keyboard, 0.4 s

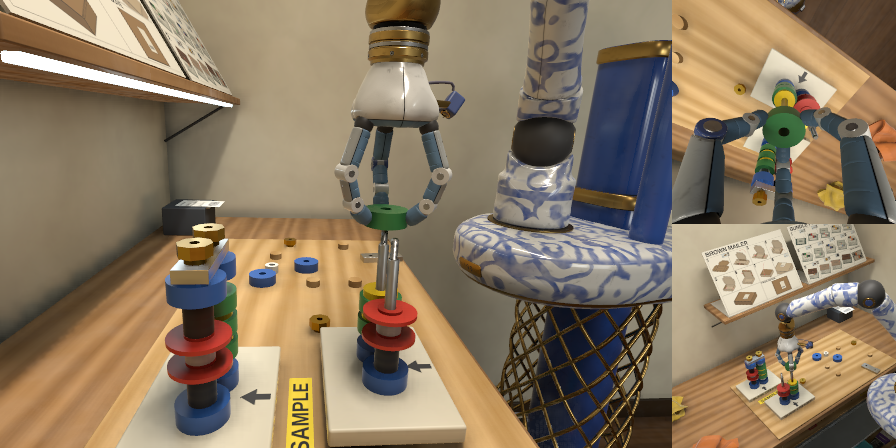R 59 89 427, 0 100 1, 8 1 -100, 42, tips 0 -29 146, 25 14 146, -26 14 146. Base. Camera 300, 1 25 97, 100 -4 0

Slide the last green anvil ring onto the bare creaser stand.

> f34 s1 x15
